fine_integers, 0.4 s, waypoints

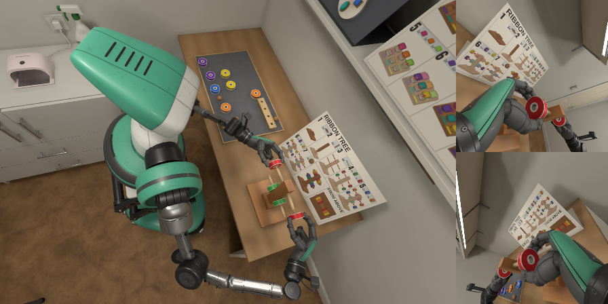R 455 -411 1028, 4 100 3, 98 -3 -20, 46, tips 15 14 124, 23 75 125, 6 76 125, -10 43 56, -22 42 51. L 458 -189 1026, 1 -100 5, -98 0 20, 47, tips 14 -14 124, 24 -76 125, 6 -76 125, -10 -42 56, -22 -42 51. Base. Camera 92 -413 1783, 24 37 -90, 94 -30 13
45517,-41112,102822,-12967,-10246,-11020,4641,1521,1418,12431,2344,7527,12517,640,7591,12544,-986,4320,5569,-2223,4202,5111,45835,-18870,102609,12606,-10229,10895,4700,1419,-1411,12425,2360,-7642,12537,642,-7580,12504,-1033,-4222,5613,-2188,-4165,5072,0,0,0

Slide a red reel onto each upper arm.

45633,-40099,103022,-12836,-10218,-10961,3210,1612,2770,12259,2288,6887,12424,618,6847,12376,-998,4254,5575,-2161,4119,5082,45718,-19883,102609,12609,-10229,10894,3233,1562,-2715,12264,2290,-7049,12457,639,-6788,12307,-1054,-4243,5600,-2146,-4166,5056,5,21,6
